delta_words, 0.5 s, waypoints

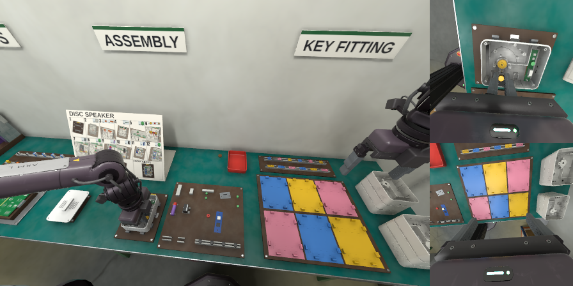R 393 343 237, 0 100 0, 99 0 -11, 110. L -255 610 225, 0 100 0, 9 0 100, 12. Base. Camera 649, 0 71 70, 100 0 0

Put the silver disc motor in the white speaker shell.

R right 0 tipaway 0 L down 13 close 4 B500500500
